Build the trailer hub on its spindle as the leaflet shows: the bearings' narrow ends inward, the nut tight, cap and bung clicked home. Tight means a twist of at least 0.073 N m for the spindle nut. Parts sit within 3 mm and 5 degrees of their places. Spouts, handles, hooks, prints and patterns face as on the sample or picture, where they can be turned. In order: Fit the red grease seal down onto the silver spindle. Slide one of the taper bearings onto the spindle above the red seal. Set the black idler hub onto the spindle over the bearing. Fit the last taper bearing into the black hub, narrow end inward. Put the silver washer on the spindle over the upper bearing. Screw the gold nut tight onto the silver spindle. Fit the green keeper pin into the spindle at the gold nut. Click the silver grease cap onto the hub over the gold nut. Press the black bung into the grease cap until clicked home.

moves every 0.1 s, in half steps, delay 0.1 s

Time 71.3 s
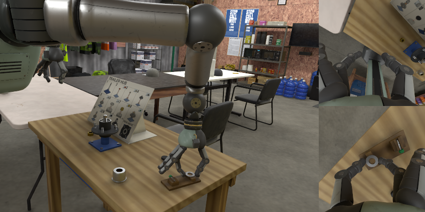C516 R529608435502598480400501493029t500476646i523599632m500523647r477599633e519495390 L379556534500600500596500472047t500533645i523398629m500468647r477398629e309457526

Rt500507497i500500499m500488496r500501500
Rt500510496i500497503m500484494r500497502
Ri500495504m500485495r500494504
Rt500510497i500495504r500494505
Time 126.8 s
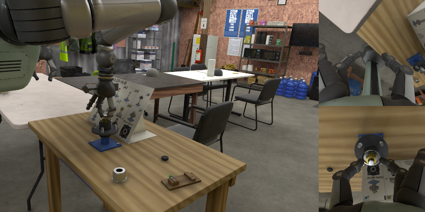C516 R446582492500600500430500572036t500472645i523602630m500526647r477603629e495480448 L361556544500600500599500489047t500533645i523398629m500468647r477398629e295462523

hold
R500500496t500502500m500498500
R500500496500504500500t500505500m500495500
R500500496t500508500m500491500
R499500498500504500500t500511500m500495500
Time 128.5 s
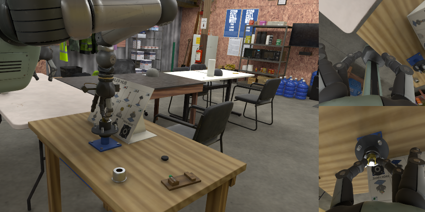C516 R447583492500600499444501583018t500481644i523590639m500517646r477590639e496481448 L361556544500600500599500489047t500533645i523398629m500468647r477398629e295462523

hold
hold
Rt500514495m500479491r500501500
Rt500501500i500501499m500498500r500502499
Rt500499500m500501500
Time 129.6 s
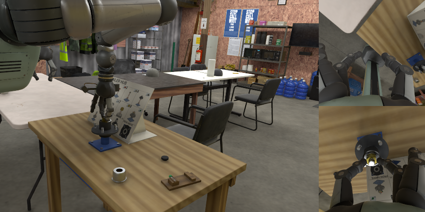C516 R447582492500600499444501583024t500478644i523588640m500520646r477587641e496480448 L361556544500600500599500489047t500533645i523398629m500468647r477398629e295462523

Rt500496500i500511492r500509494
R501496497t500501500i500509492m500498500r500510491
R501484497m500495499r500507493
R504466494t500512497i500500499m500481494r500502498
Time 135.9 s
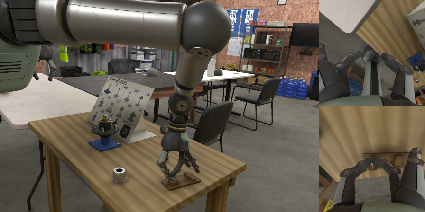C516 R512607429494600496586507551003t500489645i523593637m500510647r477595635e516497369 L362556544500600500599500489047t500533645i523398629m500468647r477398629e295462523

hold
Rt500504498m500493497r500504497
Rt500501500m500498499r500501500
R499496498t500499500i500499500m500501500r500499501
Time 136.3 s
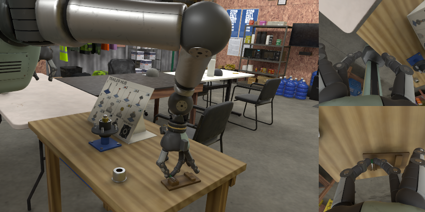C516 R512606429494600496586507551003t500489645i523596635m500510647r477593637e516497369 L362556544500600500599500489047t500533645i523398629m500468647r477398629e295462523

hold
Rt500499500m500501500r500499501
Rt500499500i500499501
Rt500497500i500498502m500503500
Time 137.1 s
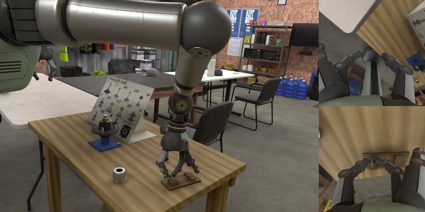C516 R512606429494600496586507551015t500483645i523596635m500516647r477593637e516497369 L362556544500600500599500489047t500533645i523398629m500468647r477398629e295462523

Ri500504496r500504496
R499500498t500504500i500505496m500495500r500509492
R501502497t500506500m500493500
R501502497m500493499
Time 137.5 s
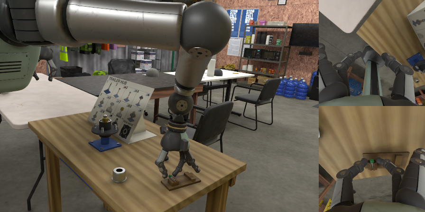C516 R512606429494600496586507551019t500481645i523598633m500517647r477595635e516497369 L362556544500600500599500489047t500533645i523398629m500468647r477398629e295462523

Rt500506500m500493499
Rt500506500m500494500
Rt500501499m500498499
Rt500505498i500500499m500492496r500503497
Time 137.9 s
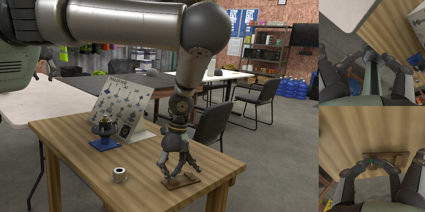C516 R513607429494600496586507551007t500487646i523601630m500511647r477598633e516497369 L362556544500600500599500489047t500533645i523398629m500468647r477398629e295462523

Rt500509495i500497502m500484491r500500499
R499500498t500513494i500494505m500480490r500497503
Ri500494505m500482491r500495504
Ri500495503r500495503
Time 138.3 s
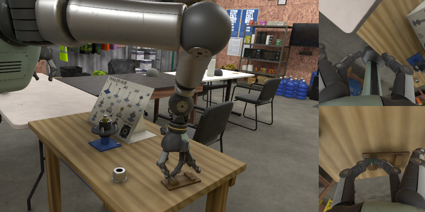C516 R513607429494600496586507551004t500488645i523596635m500509646r477596635e516497369 L362556544500600500599500489047t500533645i523398629m500468647r477398629e295462523

R497498499i500496503r500495503
Rr500496502
R497492499i500495503r500493504
R497478499i500498501r500493504
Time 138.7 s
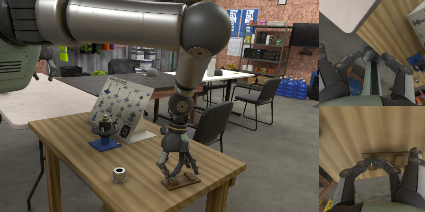C516 R512607429494600496586507551004t500488644i523591639m500509646r477589639e516497369 L362556544500600500599500489047t500533645i523398629m500468647r477398629e295462523

R494454502r500493504
R489428509i500498501r500494503
R477414517500498500500i500496502
R461416526500492500500
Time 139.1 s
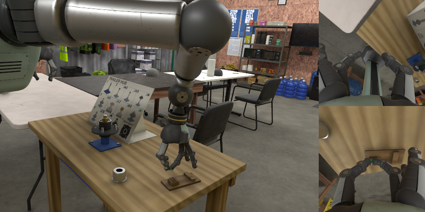C516 R511597430494600497586506551004t500488644i523588640m500509646r477582643e515496366 L362556544500600500599500489047t500533645i523398629m500468647r477398629e295462523

R448426536500480500500i500496502r500497501
R435444546501464502500i500496502
R425458554503454501500
R420472556503448501500i500497501e511462587
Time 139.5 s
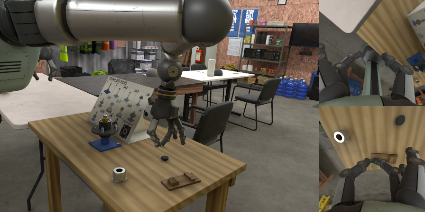C516 R501582437495600497577506563004t500488644i523583643m500509646r477578645e517491371 L362556544500600500599500489047t500533645i523398629m500468647r477398629e295462523

R418482557503446501500e508460595
R418486557504446500500i500497501e500466600
R417488555504444500500e493472603
R416488558504440500500e489476605
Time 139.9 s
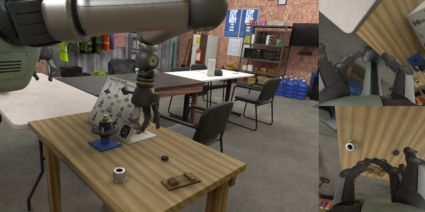C516 R483577450497600497546504589004t500488644i523579644m500509646r477577645e518484391 L362556544500600500599500489047t500533645i523398629m500468647r477398629e295462523

R416488558503438503500e479476607
R418488557503440501500e466458608
R419486559504440500500e454458609
R420486556504442500500e453468597
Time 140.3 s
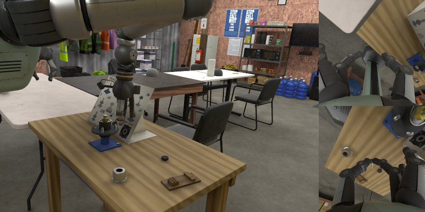C516 R465575463498600498501502600004t500488644i523578645m500509646r477577645e513476416 L362556544500600500599500489047t500533645i523398629m500468647r477398629e295462523

R418486557503444501500
R420488556502448499500
R425500552502450499500
R436524543502452499500
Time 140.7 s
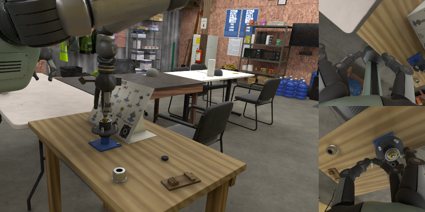C516 R448572477499600499459501591004t500488644i523578645m500509646r477577645e501471437 L361556544500600500599500489047t500533645i523398629m500468647r477398629e295462523

R453538531503460501500
R476538515503474501500
R496526502503488501500
R500512496e497504503
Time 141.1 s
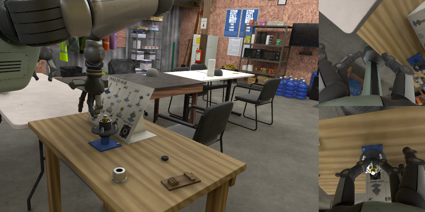C516 R437579484500600499434501575004t500488644i523578645m500509646r477577645e492475450 L361556544500600500599500489047t500533645i523398629m500468647r477398629e295462523

hold
hold
hold
hold
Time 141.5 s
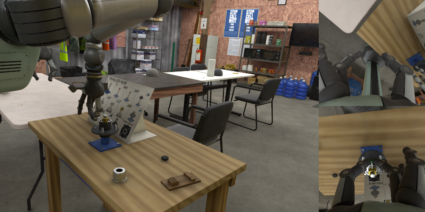C516 R437581484500600500433500574004t500488644i523578645m500509646r477577645e492475450 L361556544500600500599500488047t500533645i523398629m500468647r477398629e295462523

R503500497
hold
R503498497
hold
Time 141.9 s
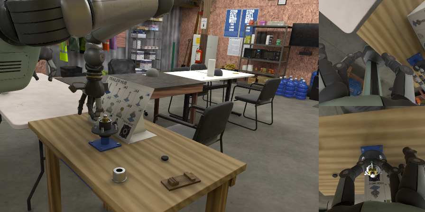C516 R437581484500600500433500574004t500488644i523578645m500509646r477577645e492475450 L361556544500600500599500489047t500533645i523398629m500468647r477398629e295462523

hold
hold
R504498500
R508496503502498499500
R509496505
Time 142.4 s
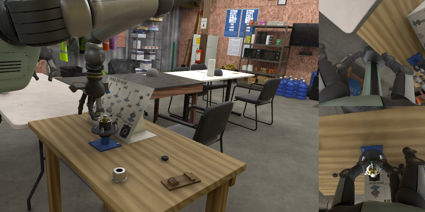C516 R438580484500600500433500574004t500488644i523578645m500509646r477577645e493475449 L361556544500600500599500489047t500533645i523398629m500468647r477398629e295462523

R507496506
R505496502
hold
hold
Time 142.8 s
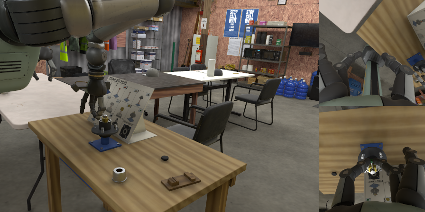C516 R439580486500600500432500574004t500488644i523578645m500509646r477577645e493475449 L361556544500600500599500489047t500533645i523398629m500468647r477398629e295462523

R502500499
R502502499
R503504501
R504502500
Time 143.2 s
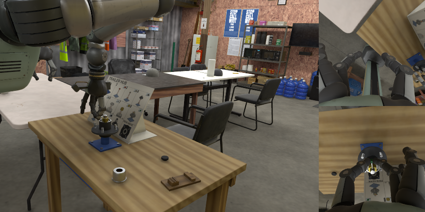C516 R440580486500600500432500574004t500488644i523578645m500509646r477577645e493475449 L361556544500600500599500489047t500533645i523398629m500468647r477398629e295462523

R504502500
R504502500
hold
R502500499
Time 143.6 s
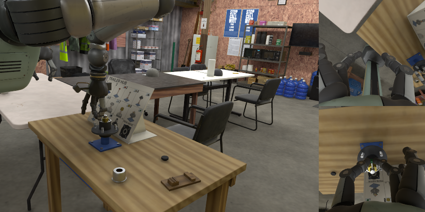C516 R440581487500600500432500574004t500488644i523578645m500509646r477577645e493475449 L361556544500600500599500489047t500533645i523398629m500468647r477398629e295462523

R502500499
hold
R501498497
hold
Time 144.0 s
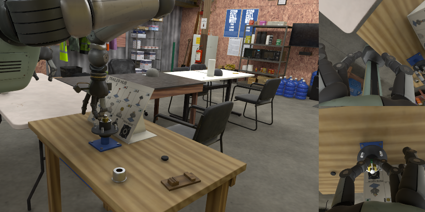C516 R441581487500600500432500574004t500488644i523578645m500509646r477577645e493475449 L361556544500600500599500489047t500533645i523398629m500468647r477398629e295462523

R502498499
R505496502
R509496505498502501500
R512496508
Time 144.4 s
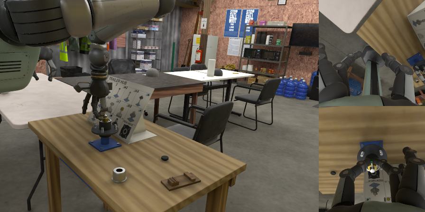C516 R441581487500600500433500574004t500488644i523578645m500509646r477577645e494475449 L361556544500600500599500489047t500533645i523398629m500468647r477398629e295462523

R513498510
R513498510
R512498508
hold
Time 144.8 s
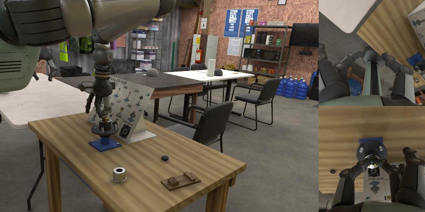C516 R444580490500600499433500574004t500488644i523578645m500509646r477577645e494475448 L361556544500600500599500489047t500533645i523398629m500468647r477398629e295462523

R504500498
hold
hold
R502498499t500509496m500487494
Rt500503499m500495499
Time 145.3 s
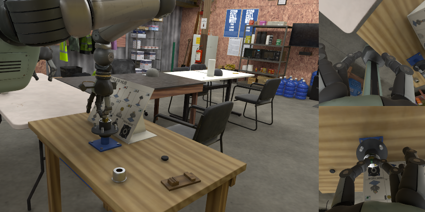C516 R444580490500600499433500574004t500488644i523578645m500509646r477577645e494475448 L361556544500600500599500489047t500533645i523398629m500468647r477398629e295462523

Rt500499500m500501500
hold
Rt500499500
R501498497m500501500
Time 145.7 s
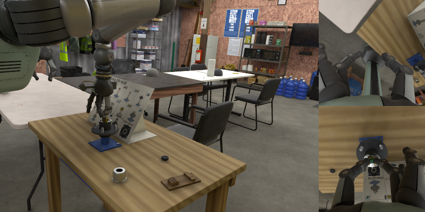C516 R444580490500600499433500574007t500486645i523578645m500511646r477577645e494475448 L361556544500600500599500489047t500533645i523398629m500468647r477398629e295462523

Rt500497500m500503500
Rt500493500i500508496m500507500r500508496
Rt500494500i500516491r500516491
Rt500496500i500517490r500517491
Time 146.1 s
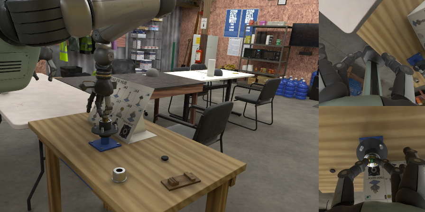C516 R445580490500600499433500574015t500483645i523582643m500515646r477581643e494475448 L361556544500600500599500489047t500533645i523398629m500468647r477398629e295462523

Ri500515490r500516489
Ri500510492r500511492
R500490496t500496500i500507494m500504500r500507494
R503476492t500493500m500507500
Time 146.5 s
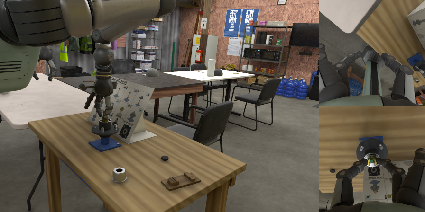C516 R445580490500600499433500574020t500480645i523599632m500518646r477600632e494475448 L361556544500600500599500489047t500533645i523398629m500468647r477398629e295462523

R510474474501482502500t500490500m500510500r500501499
R521484452499458503500t500488500m500512500e524480464
R526498439497442503500t500488500m500512500e526486460
R527510436497434503500t500487500m500512500r500504497e530496459
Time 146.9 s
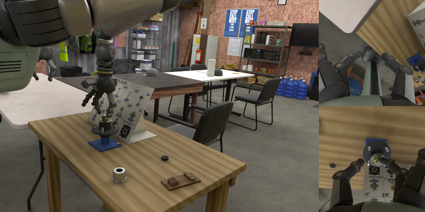C516 R448576483499600499419500559042t500470645i523602630m500529647r477600632e497472443 L361556544500600500599500489047t500533645i523398629m500468647r477398629e295462523

R527514441500432504500e528502459
R524512446500432504500r500502498e526500460
R523512448500430504500e522502464
R520512450501430506500e523504462
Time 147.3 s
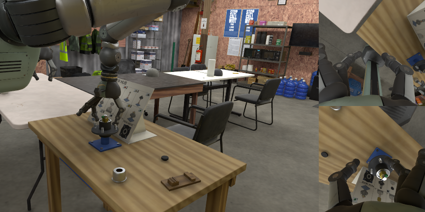C516 R453579471497600496401497510061t500460645i523602629m500538647r477603629e504471433 L361556544500600500599500489047t500533645i523398629m500468647r477398629e295462523

R519510453501432506500m500501500e521504463
R521512452501430506500e519504463
R520510454501428506500e523522462
R518510457501428508500e524530459
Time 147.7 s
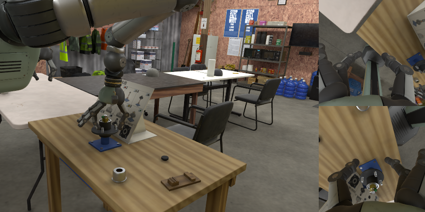C516 R457582460494600494409492458063t500459645i523602629m500539647r477603629e508472425 L361556544500600500599500489047t500533645i523398629m500468647r477398629e295462523

R518510457501432508500
R520510454503432507500e520528454
R520510454503430507500e523532448
R518510455504430509500
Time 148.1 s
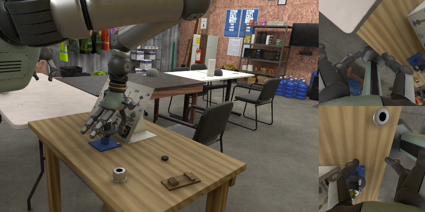C516 R461584451492599492443489418063t500459645i523602629m500539646r477603629e514478414 L361556544500600500599500489047t500533645i523398629m500468647r477398629e295462523

R520510454504432509500
R519512453504432509500
R519512453504430509500e509524450
R521512452504430509500e510528443
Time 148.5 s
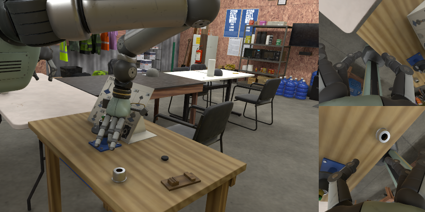C516 R465587441490599490493489401063t500459645i523602629m500539646r477603629e517482403 L361556544500600500599500489047t500533645i523398629m500468647r477398629e295462523

R521516452505430511500
R518522455505432511500
R516534462507434510500
R511544471507436510500e502534475
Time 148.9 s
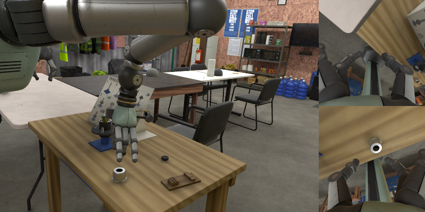C516 R470592431487598487544494411063t500459645i523602629m500539646r477603629e519488390 L362556544500600500599500489047t500533645i523398629m500468647r477398629e295462523

R507542482506450508500e501534487
R502534490502468506500e502526499 Le501502502
R500518496501484502500e501516506
R497506499
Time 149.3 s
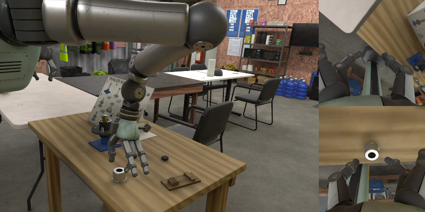C516 R471600428486598485571500429063t500459645i523602629m500539646r477603629e519494386 L362556544500600500599500489047t500533645i523398629m500468647r477398629e295462523

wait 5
R497498499
hold
hold
R503510501t500501500m500499500
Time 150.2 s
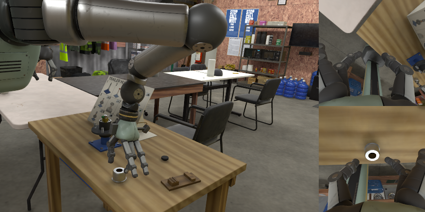C516 R471600428486598486571500430063t500459645i523602629m500539646r477603629e519495387 L362556544500600500599500489047t500533645i523398629m500468647r477398629e295462523

R507522501501500502500t500504500m500496500
R504526500t500505500m500495500
R501526497t500505500m500495500e499526498
R499524498t500505500m500495500
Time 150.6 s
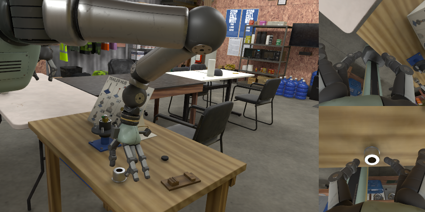C516 R472604428485598486571500430058t500461645i523602629m500537647r477603629e519497388 L362556544500600500599500489047t500533645i523398629m500468647r477398629e295462523

R499522498t500505500m500495500
Rt500505500m500495500
R499502498t500505500m500495500
Rt500505500m500495500
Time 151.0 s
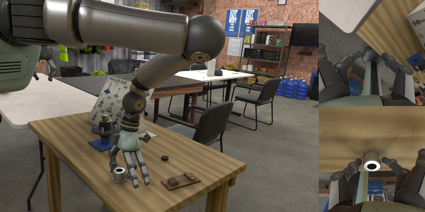C516 R472609428485598486571500430047t500466645i523602629m500531647r477603629e519501388 L362556544500600500599500489047t500533645i523398629m500468647r477398629e295462523

Rt500505500m500495500
Rt500506500m500495500
Rt500506499m500491498r500499501
Rt500518494i500497503m500474490r500495504
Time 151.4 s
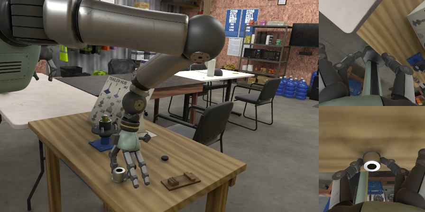C516 R472609428486598486571500430039t500471646i523602629m500528647r477603629e519501388 L362556544500600500599500489047t500533645i523398629m500468647r477398629e295462523

Rt500528488i500495505m500459479r500494505
Rt500531486i500494505m500455476r500494505
Rt500531486i500494505m500455475r500494505
Ri500494505r500494505
